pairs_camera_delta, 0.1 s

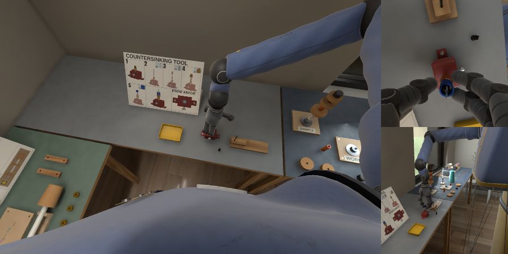R 109 0 923, 0 46 89, -46 79 -41, 21, tips 0 -23 176, 15 21 178, -15 21 178. Camera 915, 0 -46 -89

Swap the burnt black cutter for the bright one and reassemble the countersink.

position x=-1 y=+0 z=+0 rotation rx=-0.1 ry=-11.5 rz=-22.2 grip=-1 thumb thumb_x=+0 thumb_y=+0 thumb_z=+0 index index_x=+0 index_y=+0 index_z=+0 middle middle_x=+0 middle_y=+0 middle_z=+0
